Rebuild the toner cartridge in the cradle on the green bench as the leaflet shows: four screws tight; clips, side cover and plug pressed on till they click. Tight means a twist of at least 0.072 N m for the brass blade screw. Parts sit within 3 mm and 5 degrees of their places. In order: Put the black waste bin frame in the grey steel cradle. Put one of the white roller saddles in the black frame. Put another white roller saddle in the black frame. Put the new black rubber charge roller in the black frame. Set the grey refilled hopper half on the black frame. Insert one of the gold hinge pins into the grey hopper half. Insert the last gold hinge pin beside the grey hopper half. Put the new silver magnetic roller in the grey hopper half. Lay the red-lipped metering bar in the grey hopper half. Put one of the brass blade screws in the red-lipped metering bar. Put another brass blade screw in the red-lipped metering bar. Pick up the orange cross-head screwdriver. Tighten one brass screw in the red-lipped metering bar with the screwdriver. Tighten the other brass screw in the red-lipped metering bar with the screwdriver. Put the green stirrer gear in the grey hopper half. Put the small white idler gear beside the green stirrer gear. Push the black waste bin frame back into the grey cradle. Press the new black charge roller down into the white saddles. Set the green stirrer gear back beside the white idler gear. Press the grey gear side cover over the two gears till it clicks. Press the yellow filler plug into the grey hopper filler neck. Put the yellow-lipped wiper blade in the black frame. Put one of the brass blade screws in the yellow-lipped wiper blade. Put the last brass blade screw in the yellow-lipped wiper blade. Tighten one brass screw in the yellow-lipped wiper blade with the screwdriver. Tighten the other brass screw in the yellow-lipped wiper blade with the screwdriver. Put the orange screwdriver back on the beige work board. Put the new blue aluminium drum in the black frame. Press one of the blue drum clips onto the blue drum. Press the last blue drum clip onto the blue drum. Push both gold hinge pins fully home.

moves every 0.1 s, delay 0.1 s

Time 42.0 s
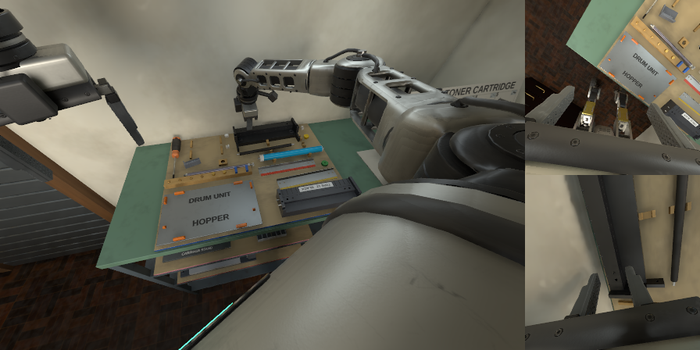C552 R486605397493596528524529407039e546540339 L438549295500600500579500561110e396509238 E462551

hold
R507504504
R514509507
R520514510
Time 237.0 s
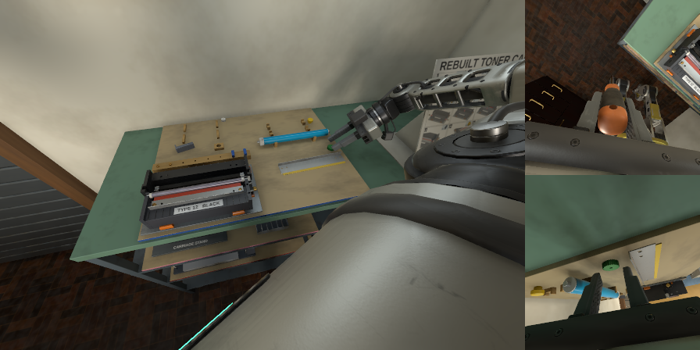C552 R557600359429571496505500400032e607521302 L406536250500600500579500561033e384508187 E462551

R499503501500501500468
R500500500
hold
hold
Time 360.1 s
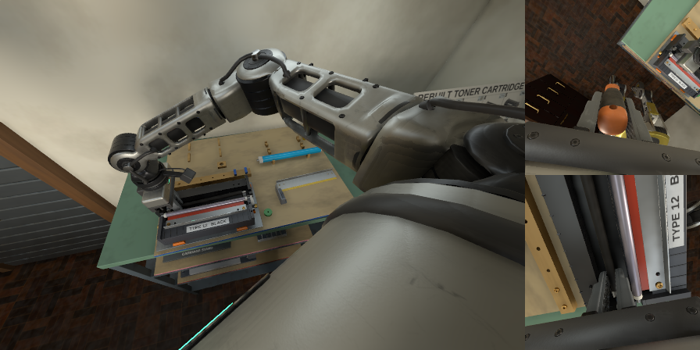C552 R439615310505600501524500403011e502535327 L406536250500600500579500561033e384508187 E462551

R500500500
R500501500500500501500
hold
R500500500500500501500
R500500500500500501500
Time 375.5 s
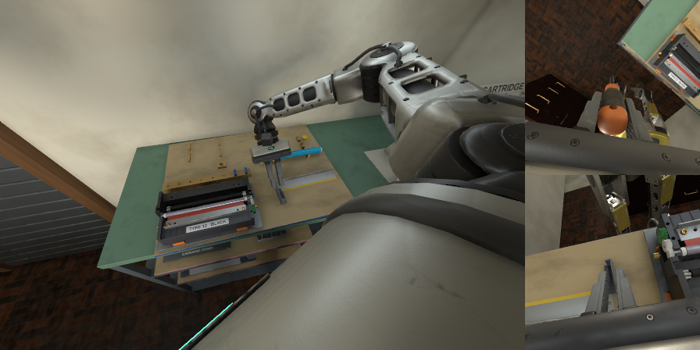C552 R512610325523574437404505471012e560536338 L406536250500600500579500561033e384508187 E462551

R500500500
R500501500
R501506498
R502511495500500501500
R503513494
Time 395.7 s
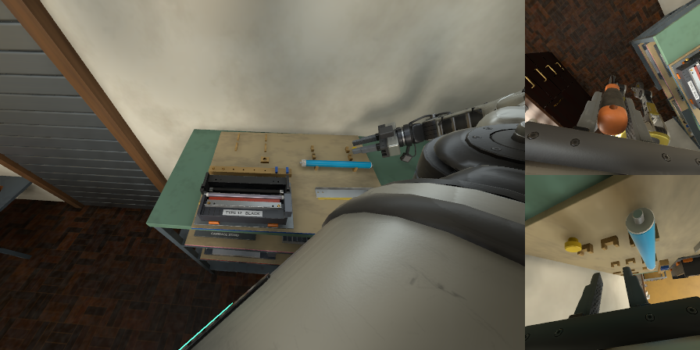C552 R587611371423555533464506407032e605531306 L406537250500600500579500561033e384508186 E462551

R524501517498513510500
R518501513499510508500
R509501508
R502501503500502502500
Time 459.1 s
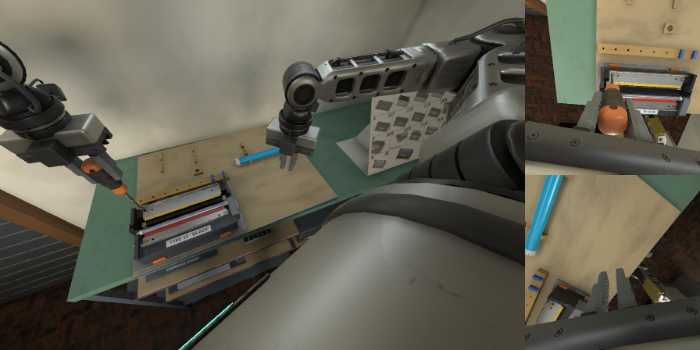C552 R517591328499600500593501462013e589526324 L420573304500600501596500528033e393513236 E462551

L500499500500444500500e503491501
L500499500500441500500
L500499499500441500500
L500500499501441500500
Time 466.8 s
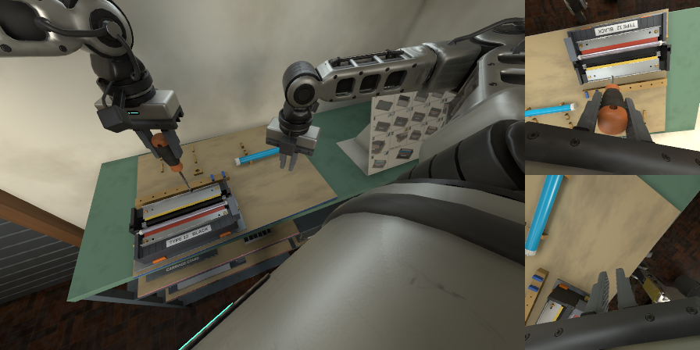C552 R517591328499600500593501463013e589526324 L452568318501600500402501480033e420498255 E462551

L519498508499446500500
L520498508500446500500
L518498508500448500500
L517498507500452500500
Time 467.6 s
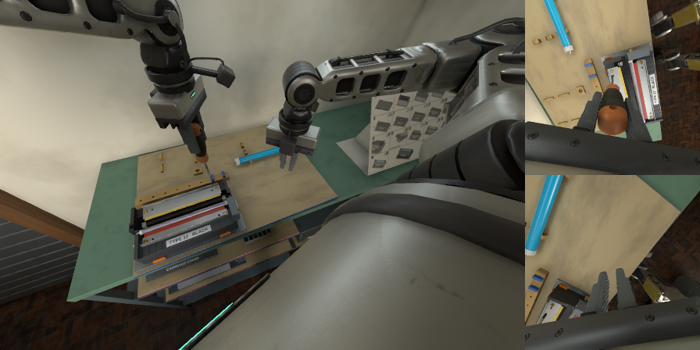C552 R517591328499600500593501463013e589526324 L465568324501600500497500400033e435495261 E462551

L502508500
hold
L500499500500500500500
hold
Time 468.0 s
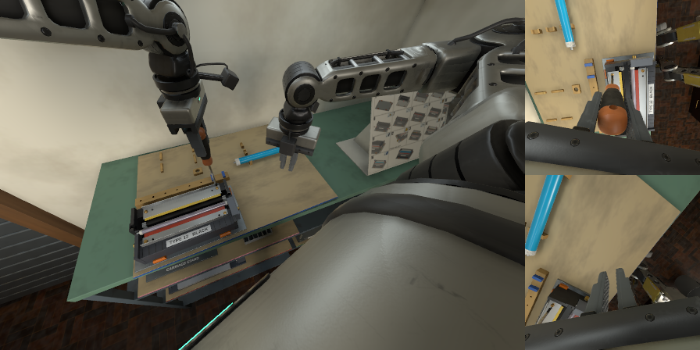C552 R517591328499600500593501463013e589526324 L466570324501600500504500400033e435496261 E462551

hold
L500500500
L500502500
L499505500
L499506500
L500506500e496506502
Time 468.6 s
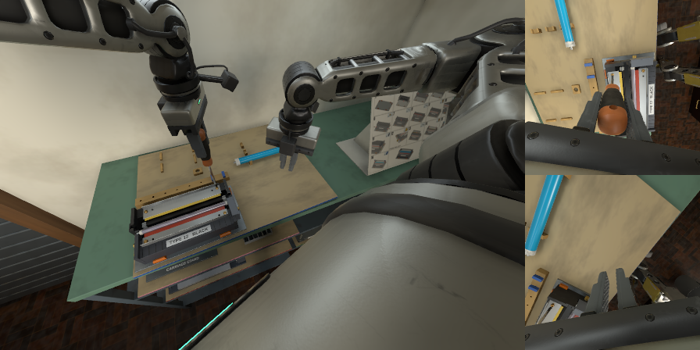C552 R517591328499600500593501463013e589526324 L466572324501600500504500400033e435497261 E462551

L500505500500512500500e491512503
L500503500500534500500
L499503500500551499500
L499503500499557499500
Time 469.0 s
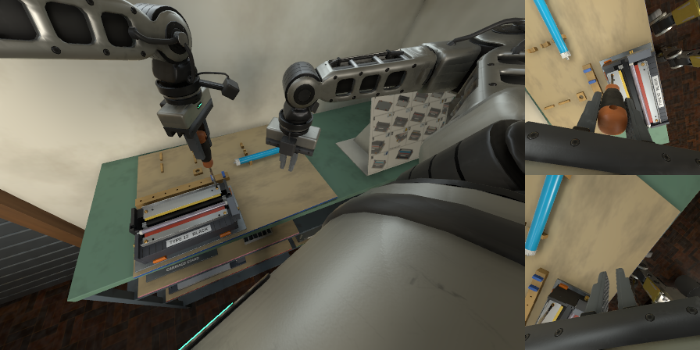C552 R517591328499600500593501462013e589526324 L466573324501600499463500407033e431502263 E462551

L500503500500557500500
R500500500 L500503499500557500500
L500503499500557500500
L499503499499557500500
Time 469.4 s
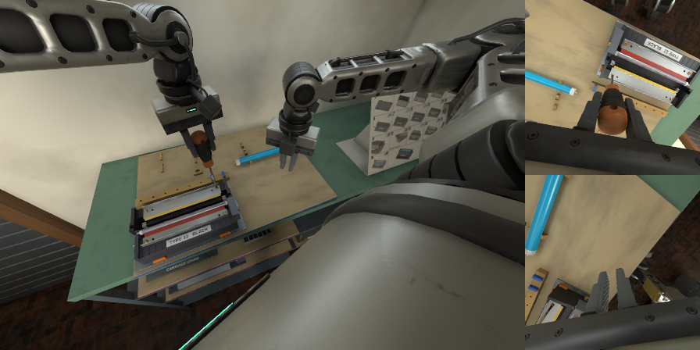C552 R517591328499600500593501463013e589526324 L466573324500600499406500465033e429506264 E462551

L499503500499557500500
L499503500499557500500
L499503499499557500500
L499503499499557500500
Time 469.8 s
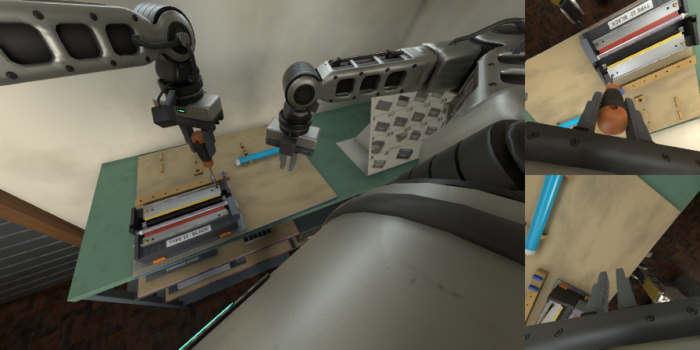C552 R517591328499600500593501463013e589526324 L466573324499600499411500546033e428509264 E462551

L498503499499557500500
L498503500499557500500e498504500
L499503500499557500500
L499503500499557501500
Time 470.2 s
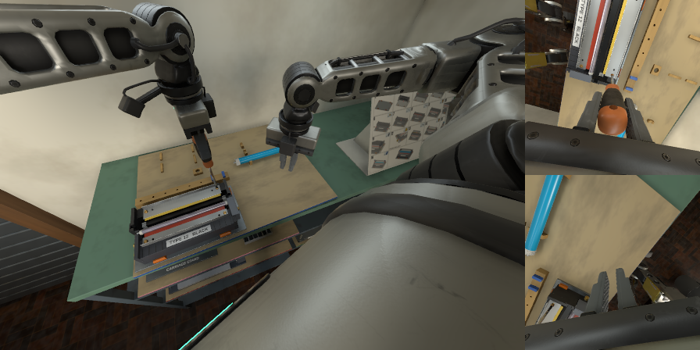C552 R517591328499600500593501463013e589526324 L466572324499600500474500597033e427511264 E462551

L499503500500557501500
L499503500500557501500
L499502500499557501500
L498502500499557501500
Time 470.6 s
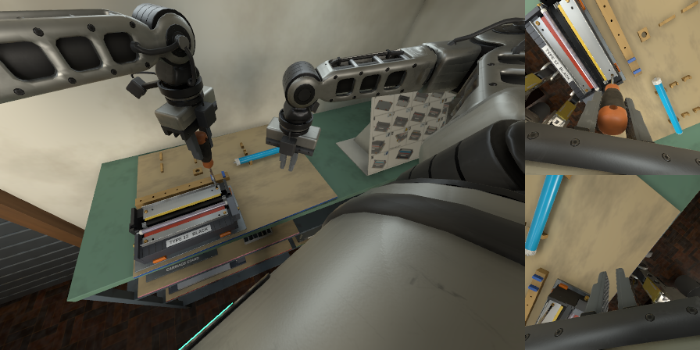C552 R517591328499600500593501462013e589526324 L466573324498600501554500584033e425514264 E462551

L498502500499557500500
L498502500500557500500
L499502500500545501500
L500502500500523501500
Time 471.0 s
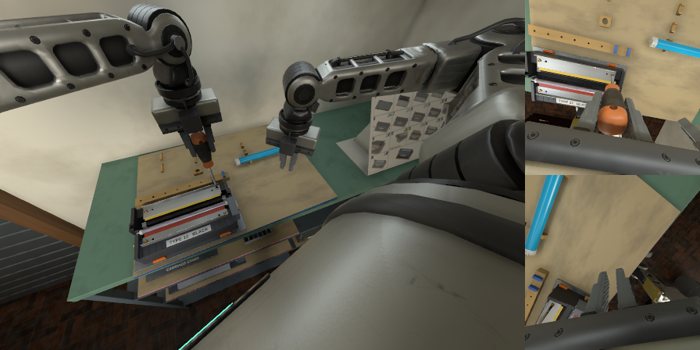C552 R517591328499600500593501462013e589526324 L466573324500600502597500523033e424516264 E462551

hold
hold
L499498501500494501500
L499494500500484501500
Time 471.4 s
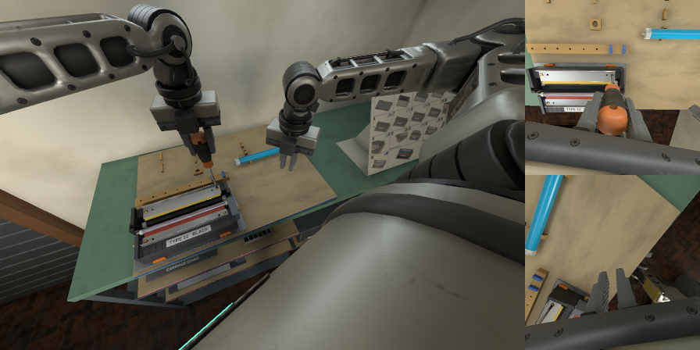C552 R517591328499600500593501462013e589526324 L466573324500600502598500520033e424516264 E462551

L499493500500466501500
L500497499500450501500
L500500500500442500500e505490500
L500500500501440500500
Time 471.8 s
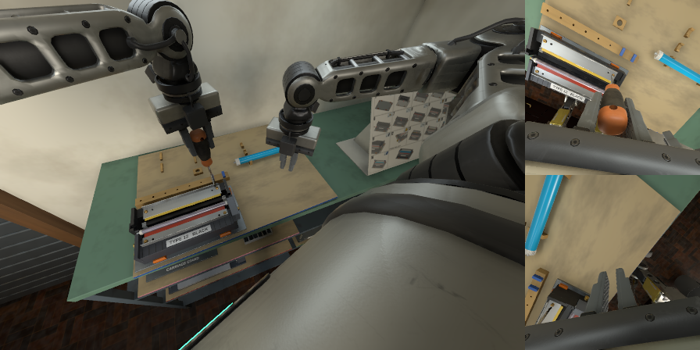C552 R517591328499600500593501462013e589526324 L466571324498600501565501576033e426513264 E462551

L500499500501439500500
L501499499500440500500
L500500500500440500500
L501500500501440500500
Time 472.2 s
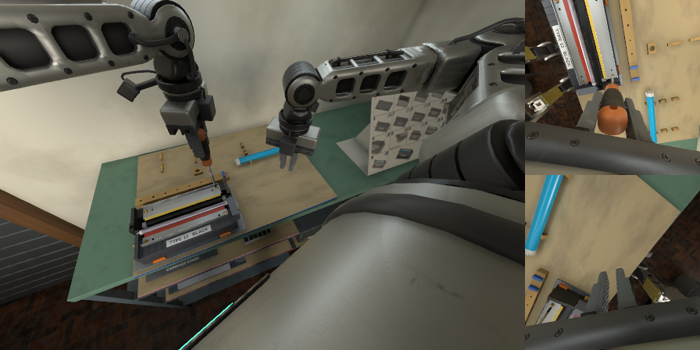C552 R517591328499600500593501463013e589526324 L466571323497600499482501598033e427511264 E462551

L501499500501439500500
L500499499500439500500
L500500500500439500500
L500500500500440500500
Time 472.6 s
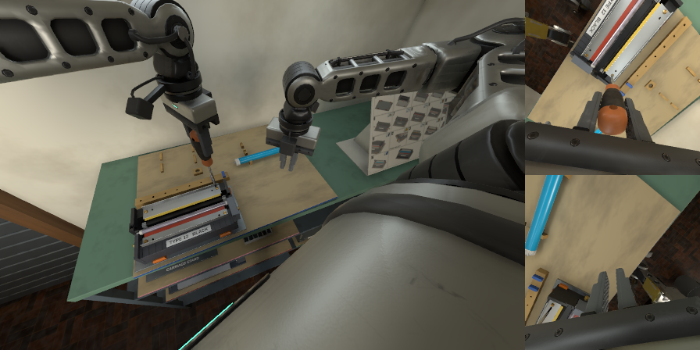C552 R517591328499600500593501463013e589526324 L466571323499600498412500548033e428508264 E462551

L501500500500440500500
L500500500500439501500e505490498
L500500501500439501500
L500499501501440500500
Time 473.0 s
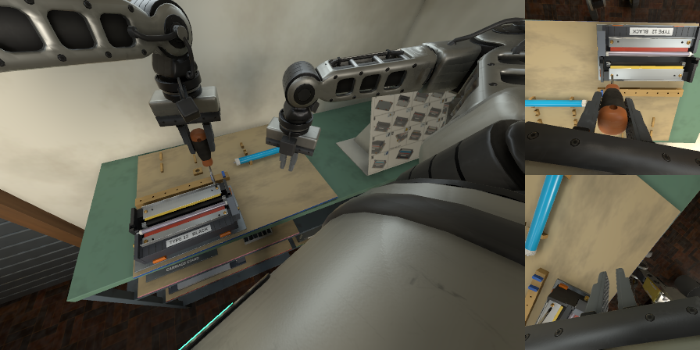C552 R517591328499600500593501463013e589526324 L466571324500600498408499461033e430505263 E462551

L501499500501440500500
L500500500500439500500
L500500500500439500500
L500501500500444500500
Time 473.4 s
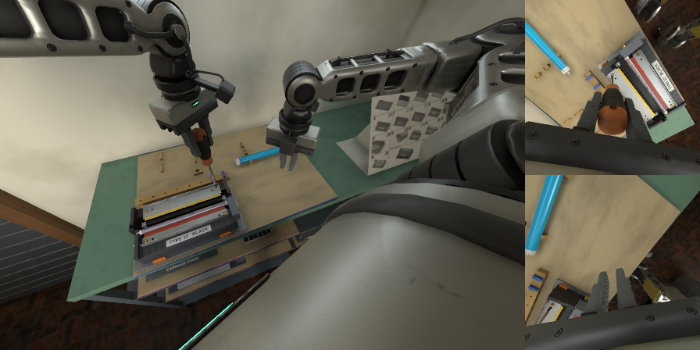C552 R517591328499600500593501463013e589526324 L466571324502600500473500404033e431500262 E462551

L500504500500465500500
L500508500500491500500
L500506500500522500500
L500503500500547500500
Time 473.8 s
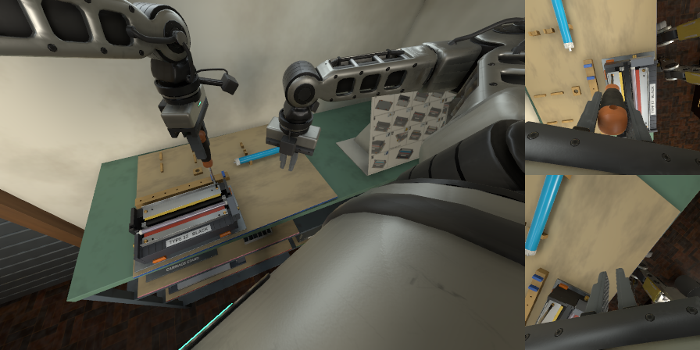C552 R517591328499600500593501462013e589526324 L466572324501600500490500401033e432500262 E462551

L500503500499559500500e496510503
L500503500499562500500
L500504499500562500500
L499504499500562499500
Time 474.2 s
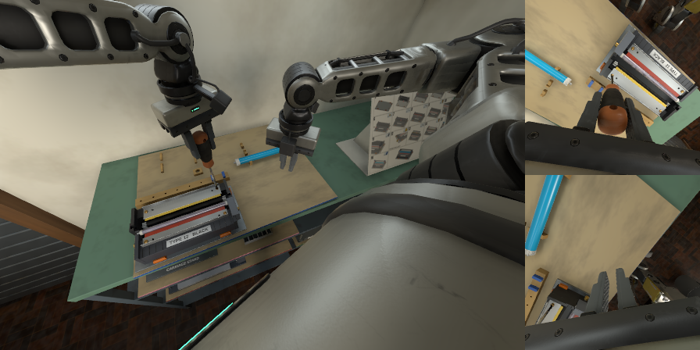C552 R517591328499600500593501462013e589526324 L466573324500600498417499444033e430505263 E462551

L499504499499562499500
L499504500499562500500
L500504499499562500500
L499504499499561500500
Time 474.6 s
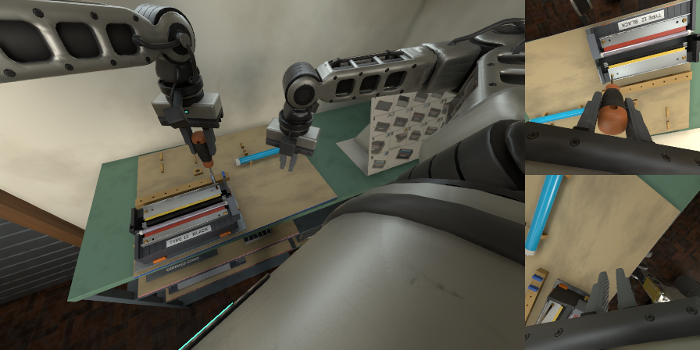C552 R517591328499600500593501462013e589526324 L466573324499600498404499530033e428508264 E462551

L499504499499561499500
L498504500499562499500
L499504500499562500500e498505500
L499504500499562500500
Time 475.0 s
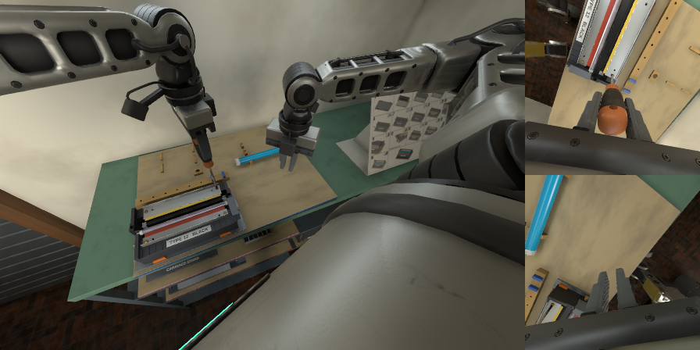C552 R517591328499600500593501463013e589526324 L466573324498600500463500593033e427511264 E462551

L499504500499562501500
L499504500499562500500
L499504500499562500500
L499504500499562500500
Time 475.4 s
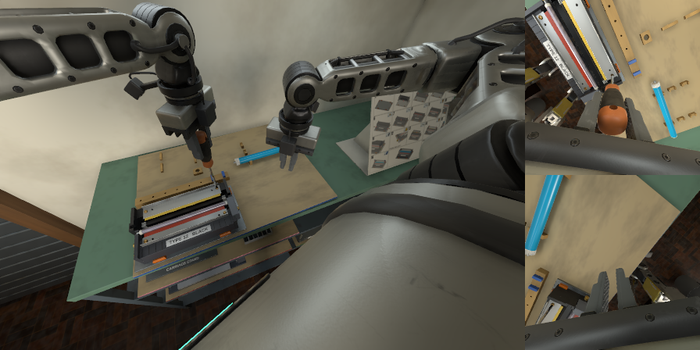C552 R517591328499600500593501463013e589526324 L466572324498600501549500587033e426513264 E462551

L499504500499562500500
L499504500500562500500
L499504500500562500500
L499504500500558501500
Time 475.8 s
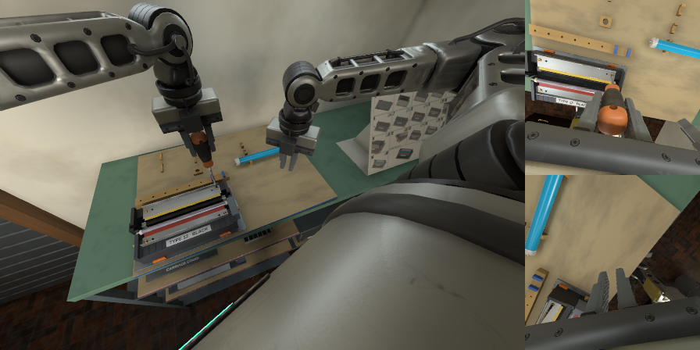C552 R517591328499600500593501463013e589526324 L466573324500600502599500516033e424516264 E462551

L499504500500537501500
hold
L499504501
hold
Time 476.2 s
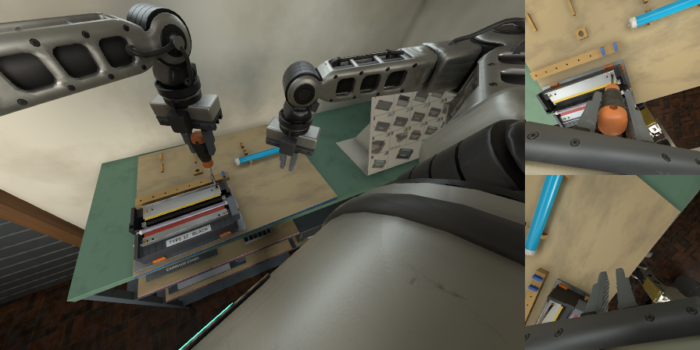C552 R517591328499600500593501462013e589526324 L466573324500600502599500484033e424517264 E462551

hold
L499499500500495500500
L499495500500486500500
L499495500500468501500
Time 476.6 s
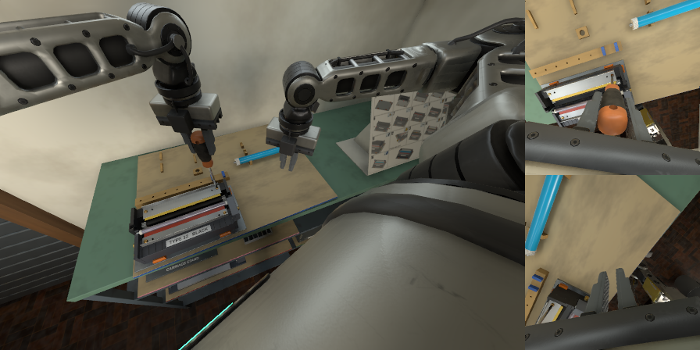C552 R517591327499600500593501462013e589526324 L466572324500600502600500493033e424516264 E462551

L500497500500451501500e504491500
L500499499500442500500
L500499500500441500500
L500500500500441500500
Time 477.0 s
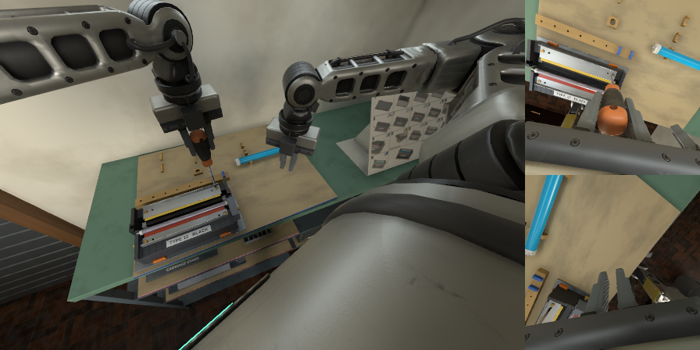C552 R517591328499600500593501463013e589526324 L466571324498600501575501566033e425514264 E462551

L500500500501441500500
L500500499501441500500
L500500499500441500500
L500499500500440500500e505492500
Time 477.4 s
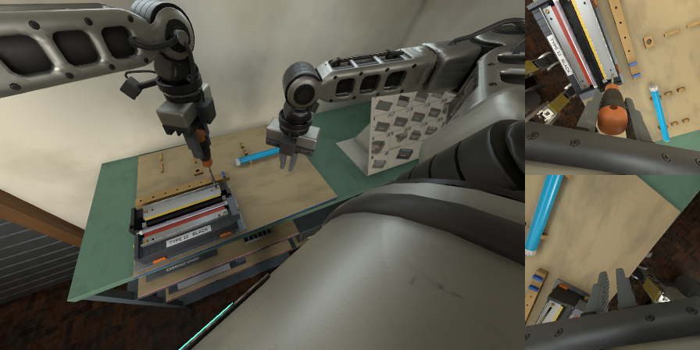C552 R517591328499600500593501463013e589526324 L466571323498600500498500600033e427512264 E462551

L500500500500440500500
L501500500501441500500
L501500500500441500500
L501500500500441500500
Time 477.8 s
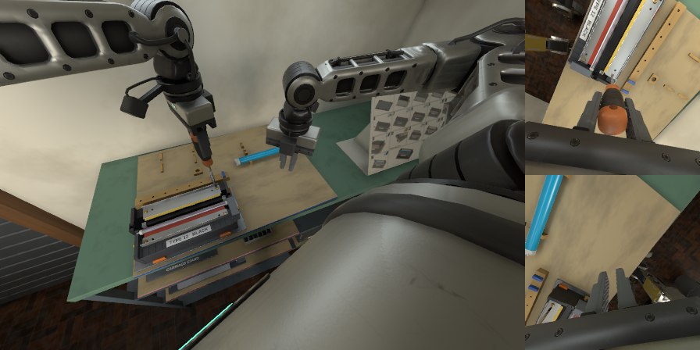C552 R517591328499600500593501463013e589526324 L466571323499600498422500562033e428509264 E462551

L500500500500441501500
L500499500500441501500e505489498
L500499500500441500500
L501499500501441500500
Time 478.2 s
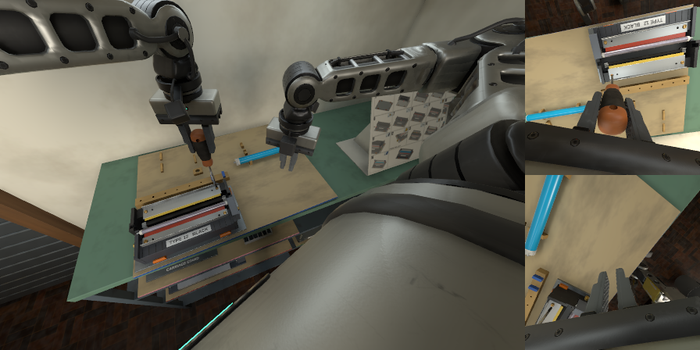C552 R517591328499600500593501463013e589526324 L466571324500600498402500480033e430505263 E462551

L500500500500441500500
L500500501500440500500
L500500501500440501500
L500500500500441501500
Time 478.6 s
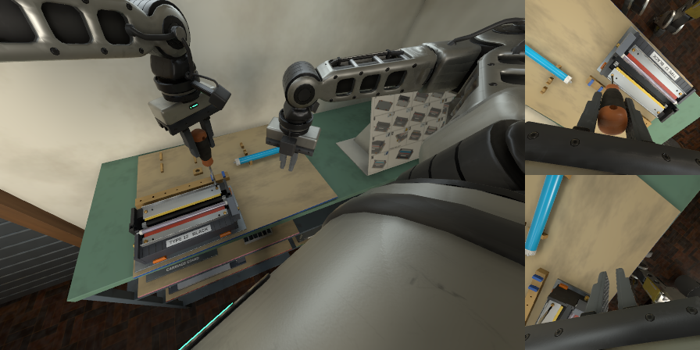C552 R517591328499600500593501462013e589526324 L466571324501600499453500412033e431501262 E462551

L500500500500445500500
L500504500500465500500
L500508500500491500500
L500506500500523500500
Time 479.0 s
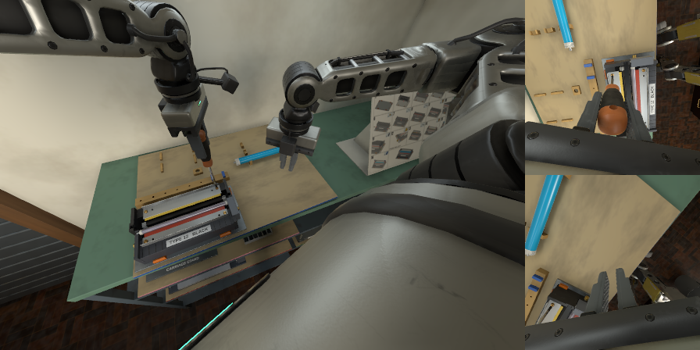C552 R517591328499600500593501462013e589526324 L466573324501600500502500400033e433500262 E462551

L500503500500547500500
L499503500500559500500
L499503499500562499500
L499503499499562499500e496509502
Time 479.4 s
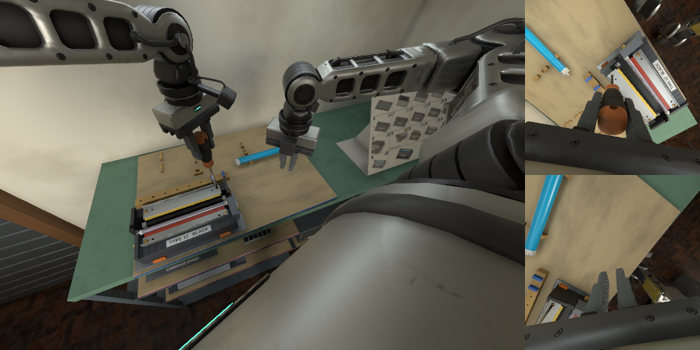C552 R517591328499600500593501463013e589526324 L466573324501600499432500427033e430504263 E462551

L500503500499562500500
L500503499500562500500
L500503499500562500500
L499503499499561500500
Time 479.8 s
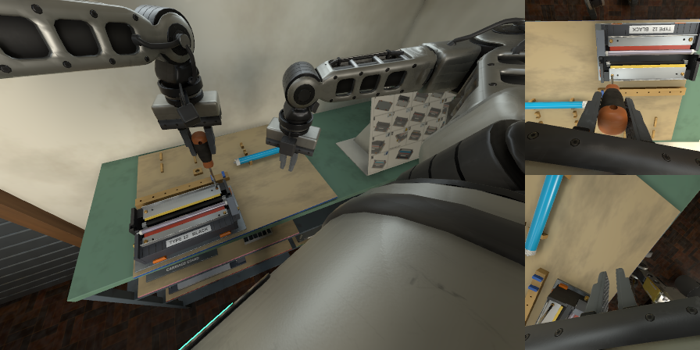C552 R517591328499600500593501463013e589526324 L466573323499600499400499508033e429507264 E462551

L499503500499561500500
L499503500499562500500
L499503499499562500500
L499503499499562500500
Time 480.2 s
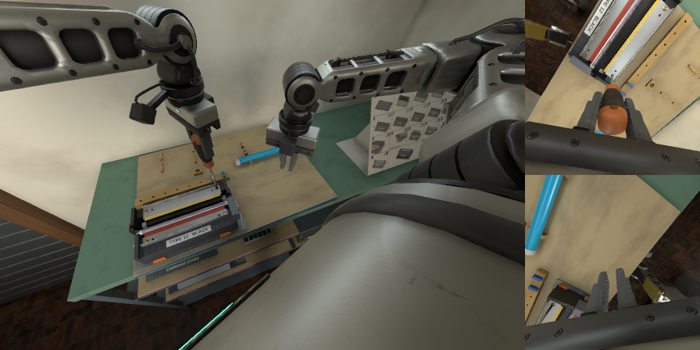C552 R517591328499600500593501463013e589526324 L466573324498600499443499582033e427510264 E462551

L499503500499562500500
L499503500499562500500
L499503500499561500500
L499503500499561500500e497505500
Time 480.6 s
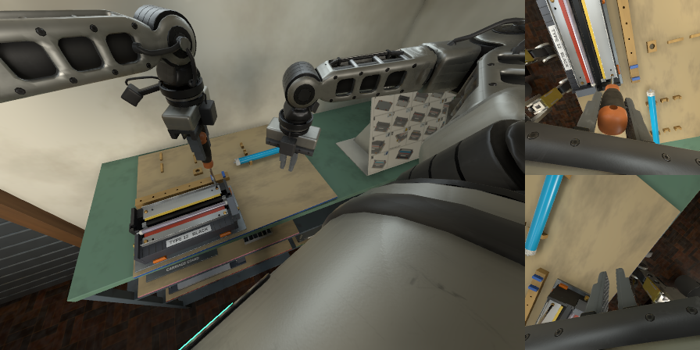C552 R517591328499600500593501463013e589526324 L466573324498600501529500596033e426513264 E462551

L499503500499562500500
L499503500499562500500
L499503500499562500500
L499503500499562500500
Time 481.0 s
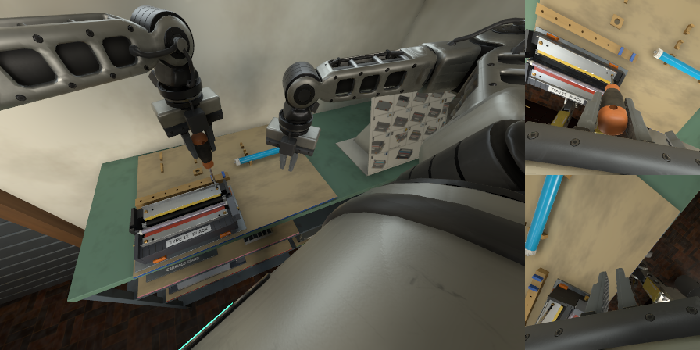C552 R517591328499600500593501462013e589526324 L466573324499600502593500537033e424516264 E462551

L500503500499558501500
L500503500500537501500
hold
hold
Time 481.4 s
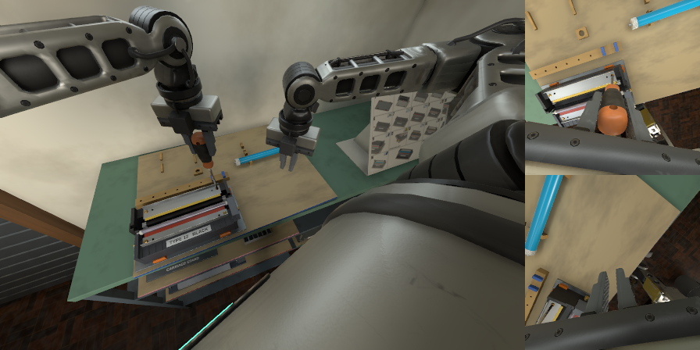C552 R517591328499600500593501463013e589526324 L466573324500600502599500484033e424517264 E462551

hold
L499499500499495500500
L499495500500486500500
L499494500500468501500
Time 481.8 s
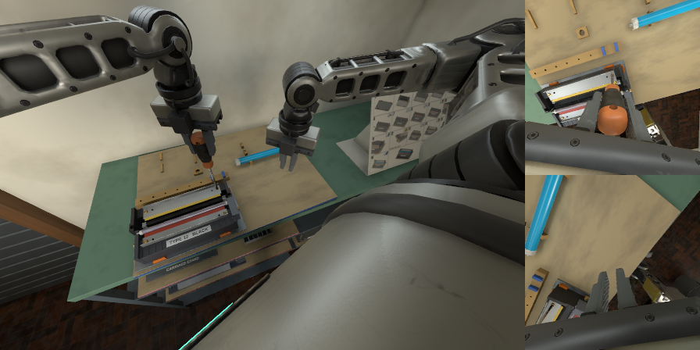C552 R517591327499600500593501463013e589526324 L466572324500600502600500493033e424517264 E462551

L499496499500451501500
L500499499500442500500e503493500
L500500500500441500500
L500500500500441500500
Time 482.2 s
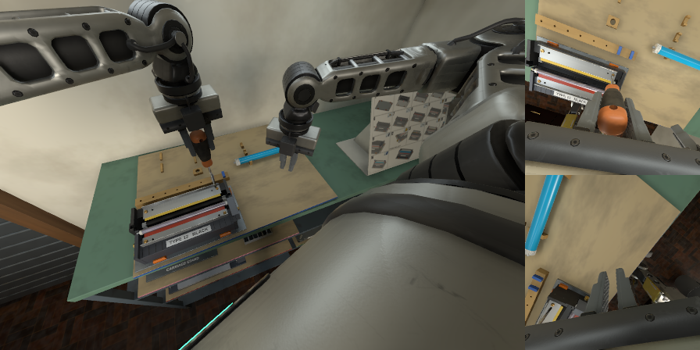C552 R517591328499600500593501463013e589526324 L466572324498600501575501566033e425514264 E462551

L500500500501441500500
L500500499501440500500e502493499
L500500499500441500500
L501499500500441500500
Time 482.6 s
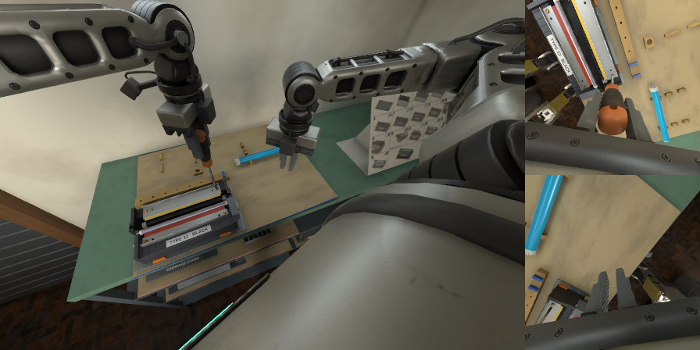C552 R517591328499600500593501463013e589526324 L466571323498600499498501600033e427511264 E462551

L501500500500441500500
L501500500501441500500e504490499
L500499500501441501500
L500499500500440501500
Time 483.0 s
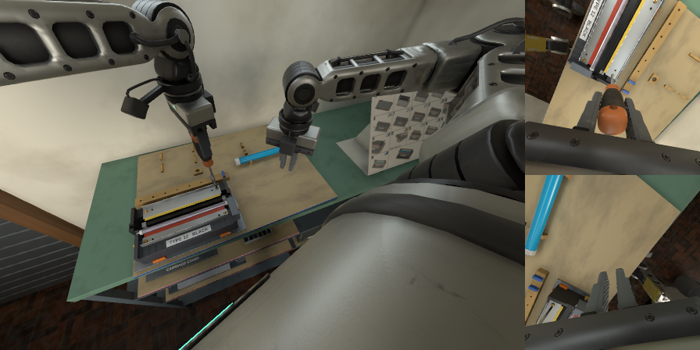C552 R517591328499600500593501462013e589526324 L466572323498600499422500563033e428508264 E462551

L500500500500440500500
L500500500500441500500
L500499500500441500500
L501499500500441500500
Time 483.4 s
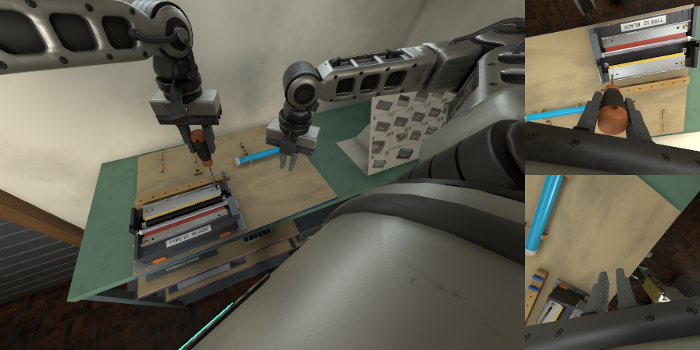C552 R517591328499600500593501462013e589526324 L466571323500600498402500480033e430505263 E462551

L501500501500441500500
L500500501500441501500
L500500500500441501500
L500500500501441500500e507486497
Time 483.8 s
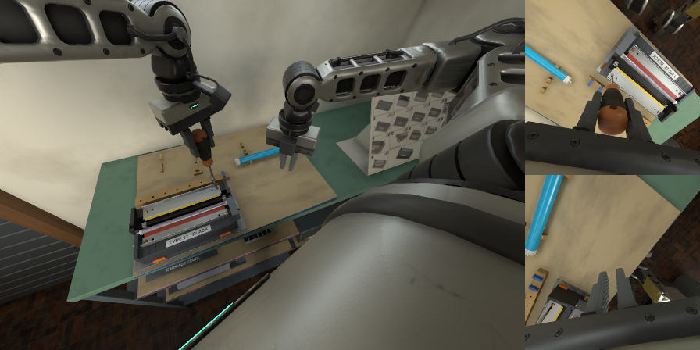C552 R517591328499600500593501462013e589526324 L466572324501600499453499412033e431502263 E462551

L500501500501445500500
L499504500500465500500
L500508500499491500500
L500507500499522500500
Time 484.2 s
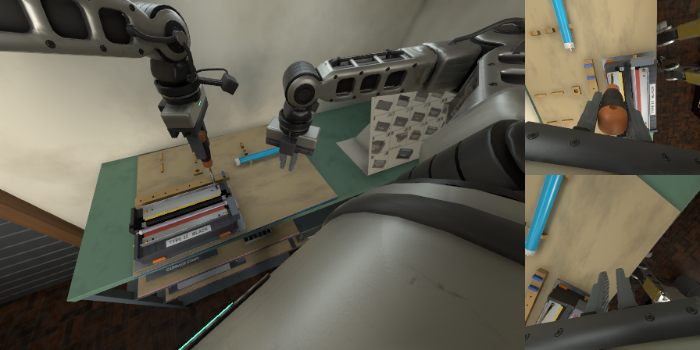C552 R517591328499600500593501463013e589526324 L466573324502600500502500400033e433499262 E462551

L500504500500547500500
L500504499500559500500
L500504499500562500500
L500504499499562500500
